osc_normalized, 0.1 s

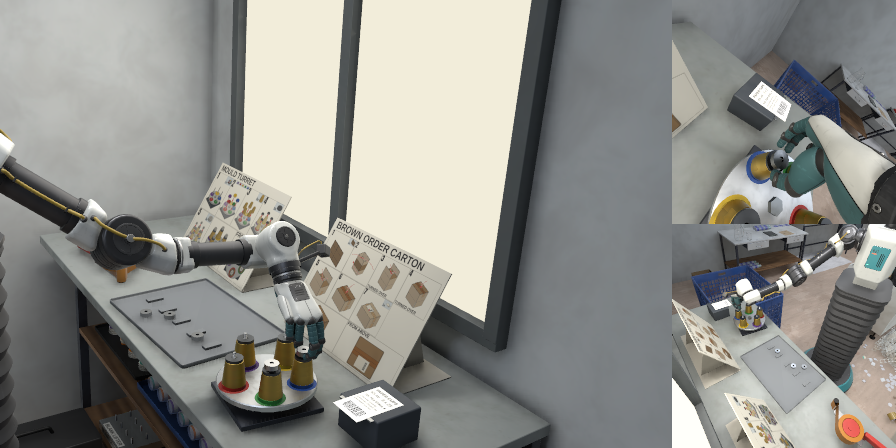R 413 -658 133, -1 1 -100, -46 -89 -1, 34, tips 15 22 124, 24 72 125, 6 71 125, -10 40 65, -21 39 59. Base. Camera -703 -1317 827, 84 45 -31, 49 -87 7

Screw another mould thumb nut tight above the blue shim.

[-0.002, 0.003, -0.002, -0.001, 0.003, 0.166, 0.28, 0.000, 0.000, 0.000, 0.000, 0.000, 0.000, 0.000, 0.000, 0.000, 0.000, 0.000, 0.000, 0.000, 0.000, 0.000, 0.000, 0.000, 0.000]
